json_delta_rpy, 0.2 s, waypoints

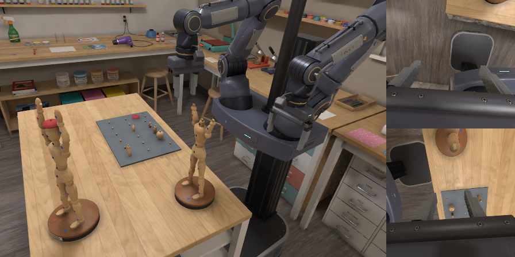R 442 -27 349, 0 4 -100, 100 -9 0, 51. L 240 256 265, 0 0 -100, 0 -100 0, 110. Base. Camera 919 642 707, -53 -67 -52, -81 58 7

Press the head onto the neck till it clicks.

{"right": {"position": {"x": -7.5, "y": -45.9, "z": -21.6}, "rotation": {"roll": -0.4, "pitch": 0.2, "yaw": 0.0}}, "left": {"position": {"x": -0.1, "y": 0.0, "z": 0.0}}, "base": {"forward": 0.0, "left": 0.1, "turn_left": 0.0}}
